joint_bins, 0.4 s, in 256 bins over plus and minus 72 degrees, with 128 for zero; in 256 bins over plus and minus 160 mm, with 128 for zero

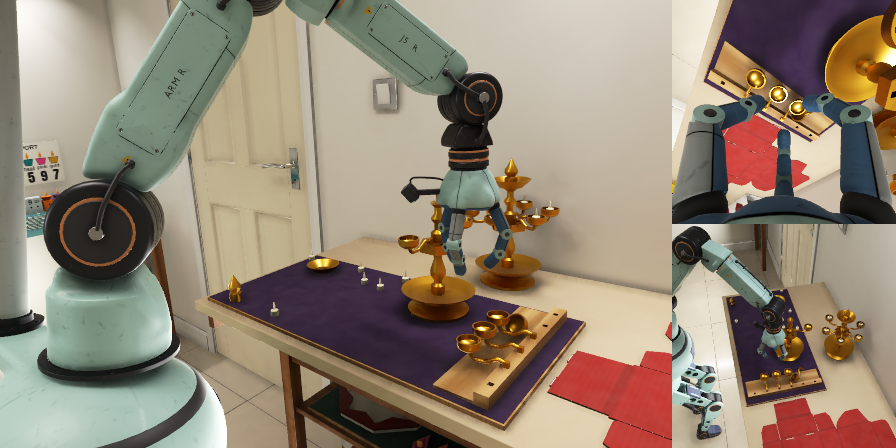R joints 39 21 99 7 52 -45, 375 -309 166, 0 -1 -100, 100 3 0, 49, tips 0 -32 146, 28 16 146, -28 16 146. Torso joints 245. Base. Camera -299 -571 418, 76 60 -25, 60 -79 -6

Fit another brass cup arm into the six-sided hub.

136 136 141 133 109 126 88 128 128 128 128 128 128 128 128 128 128 128 128 128
